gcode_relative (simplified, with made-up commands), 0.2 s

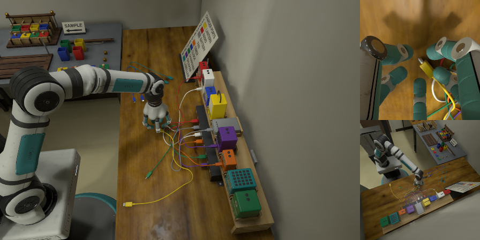R 499 332 31, 0 -1 -100, 60 -80 1, 37, tips 0 -27 146, 26 -9 145, 15 21 146, -16 22 145, -24 -8 145. Base. Camera 511 -348 906, 8 62 -78, 99 -12 1

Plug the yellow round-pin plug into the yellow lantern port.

G91 G1 X-0.1 Y-0.1 Z-10.0 A0.3 B0.0 C-0.1 S34.9
M100 (thumb) 0.0 0.4 -0.7
M100 (index) -1.0 0.6 0.1
M100 (middle) -1.1 -1.5 0.1
M100 (ring) 1.1 0.1 0.1
M100 (little) 0.6 -0.1 -0.3
